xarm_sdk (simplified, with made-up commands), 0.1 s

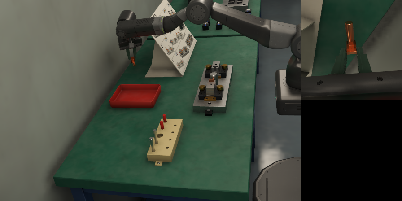R 857 -178 84, 16 -30 -94, 89 46 0, 19. Base. Camera 226 1449 830, 29 -81 -51, -96 -24 -15
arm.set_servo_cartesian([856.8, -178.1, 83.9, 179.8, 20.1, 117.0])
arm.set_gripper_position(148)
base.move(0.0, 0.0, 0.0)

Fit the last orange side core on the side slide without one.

arm.set_servo_cartesian([851.7, -167.9, 142.0, 179.9, 20.0, 116.5])
arm.set_gripper_position(0)
